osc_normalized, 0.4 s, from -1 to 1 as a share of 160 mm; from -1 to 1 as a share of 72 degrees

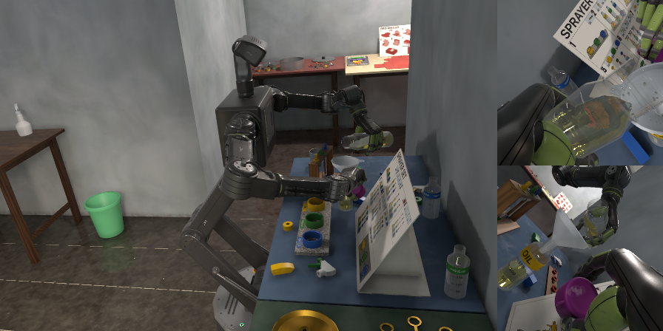R 419 -222 952, 35 48 -81, 8 84 53, 47, tips 16 16 124, 24 78 126, 7 78 125, -10 43 56, -22 42 51. L 462 -7 1002, -9 -11 -99, -75 66 0, 25, tips 15 -14 123, 23 -60 127, 6 -48 124, -12 -57 120, -27 -74 109. Base. Camera 392 -1496 1642, -23 88 -41, 97 20 -11

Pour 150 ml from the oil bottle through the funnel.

[-0.028, 0.044, -0.120, 0.006, -0.087, -0.027, 0.32, 0.000, 0.000, 0.000, 0.000, 0.000, 0.000, 0.000, 0.000, 0.000, 0.000, 0.000, 0.000, 0.000, 0.000, 0.000, 0.000, 0.000, 0.000, 0.000, 0.000, 0.000, 0.81, 0.000, 0.000, 0.000, 0.000, 0.000, 0.000, 0.000, 0.000, 0.000, 0.000, 0.000, 0.000, 0.000, 0.000, 0.000, 0.000, 0.000, 0.000]
